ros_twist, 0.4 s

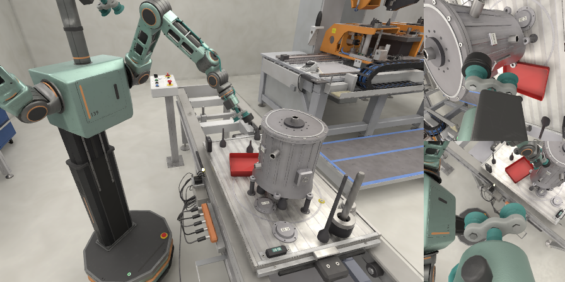R 384 -76 808, -1 66 -75, 99 13 11, 40. L 641 259 411, 61 1 -79, -79 -15 -60, 0. Camera 994 -561 830, -45 73 -51, 86 52 -1

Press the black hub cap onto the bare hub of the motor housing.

right_twist: {linear: {x: 0.000, y: 0.000, z: 0.000}, angular: {x: 0.00, y: 0.00, z: 0.00}}
right_gripper: {position: 0.040}
left_twist: {linear: {x: 0.150, y: 0.101, z: 0.131}, angular: {x: 0.11, y: 0.02, z: 0.04}}
left_gripper: {position: 0.000}
